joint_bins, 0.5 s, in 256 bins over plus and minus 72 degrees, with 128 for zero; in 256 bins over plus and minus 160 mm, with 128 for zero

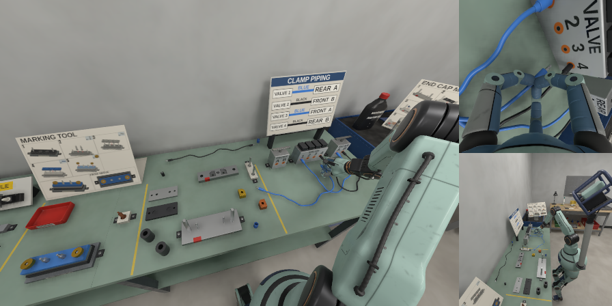R joints 56 41 103 81 35 -65, 419 -431 38, 62 -3 -78, 37 -87 32, 1, tips 0 -9 134, 4 3 130, -9 7 135. Torso joints 298. Base. Head -15 45. Camera 49 189 673, 68 -18 -71, -26 -97 0

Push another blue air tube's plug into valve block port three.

120 130 117 112 122 153 0 128 128 128 128 128 128 128 128 128 128 128 128 128 128 128
